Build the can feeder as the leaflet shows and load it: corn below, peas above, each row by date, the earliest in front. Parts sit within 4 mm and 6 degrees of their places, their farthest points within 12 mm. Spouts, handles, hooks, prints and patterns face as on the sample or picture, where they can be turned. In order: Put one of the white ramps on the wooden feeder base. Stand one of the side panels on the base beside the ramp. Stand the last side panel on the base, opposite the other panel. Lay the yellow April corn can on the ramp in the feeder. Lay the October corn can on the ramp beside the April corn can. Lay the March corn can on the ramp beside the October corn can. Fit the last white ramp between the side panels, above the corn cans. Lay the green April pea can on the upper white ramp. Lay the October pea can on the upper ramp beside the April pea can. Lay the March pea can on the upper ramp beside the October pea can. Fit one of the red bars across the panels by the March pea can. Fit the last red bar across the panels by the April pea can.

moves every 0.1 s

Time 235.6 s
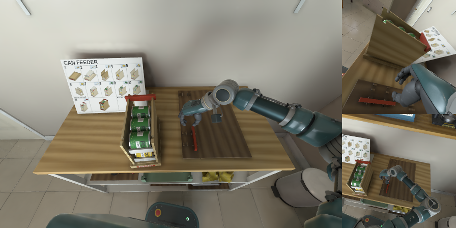C552 R520624334503600497404504526027t515526624i524568626m506567625r490540566l478539559e606572278 E509552

R522542491502479501500
R514531494502485501500
R507520497501491500500
R502509498501495499500
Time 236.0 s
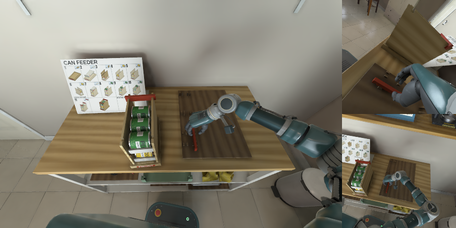C552 R529640331502600500400502499027t515526624i524568626m506567625r490540566l478539559e606578274 E509552

hold
R499500499
hold
Rt500502500i500498500m500499500
R498504499499500501500t500504499i500497499m500498499
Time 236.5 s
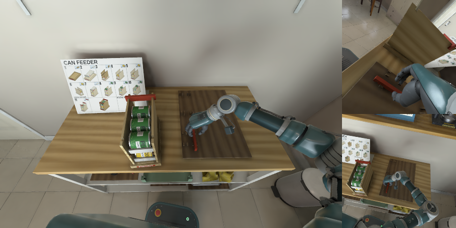C552 R529641331502600501400502497027t515526624i524568626m506567625r490540566l478539559e606579274 E509552

R498509498t500501500i500499500m500499500
R498515498t500503499i500498499m500498499
R498519499500500500500t501508498i499496499m500496499r500500497l501501498
R499516499t500499500i500501500m500500501r499500500l501500500
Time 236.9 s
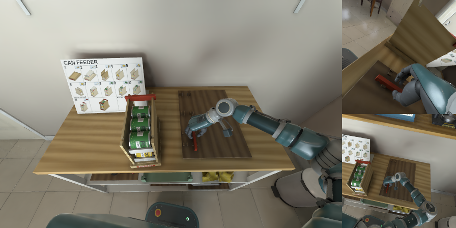C552 R529647330501600500400501497018t515531623i524564625m506564624r490540565l479539559e605582274 E509552

R499510499t500499500i500500501m500500501r500500501
R499504499t499495502i500503501m500502501
hold
Ri500501500
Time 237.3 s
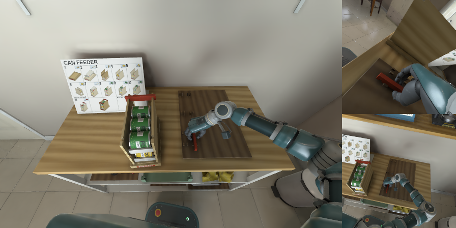C552 R529650330501600500400501497024t515527625i524566625m506566625r490540566l479539559e604583274 E509552

hold
Rt500504500i500497500m500497500
Rt500506500i500495500m500495500
Rt500506500i500495500m500495500
Rt500505500i500494500m500494500
